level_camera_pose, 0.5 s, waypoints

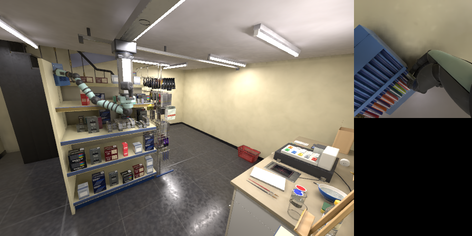R -1380 -67 1552, -74 -28 60, -64 4 -77, 15, tips 15 32 124, 22 62 126, 5 62 125, -11 40 66, -27 37 60. Base. Camera 776, 1 26 97, 100 -5 0
R155483638426472560436504423015t500500500i500500500m500500500r500500500l500500500 B500500500

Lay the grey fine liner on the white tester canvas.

R155483639425472560436503423015t500500501m500501500
